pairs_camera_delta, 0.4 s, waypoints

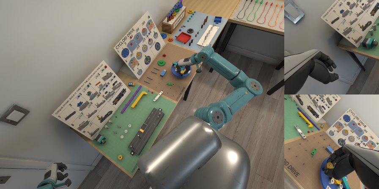R 274 -154 989, 13 48 87, -87 -36 33, 17, tips 15 30 124, 24 61 126, 7 63 126. L -392 392 733, 13 47 87, 63 64 -45, 16, tips 15 -31 125, 24 -63 126, 7 -63 126. Base. Camera 916, -13 -47 -87

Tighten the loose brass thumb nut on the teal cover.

R: position x=+1 y=+1 z=+1 rotation rx=+6.8 ry=+24.2 rz=+44.2 grip=-17 thumb thumb_x=+1 thumb_y=+13 thumb_z=-3 index index_x=-1 index_y=-7 index_z=-2 middle middle_x=-1 middle_y=-8 middle_z=-2 | L: position x=+0 y=+0 z=-1 thumb thumb_x=+0 thumb_y=+1 thumb_z=+0 index index_x=+0 index_y=+0 index_z=+0 middle middle_x=+0 middle_y=+0 middle_z=+0 | base forward=+0 left=+0 turn_left=+0.0
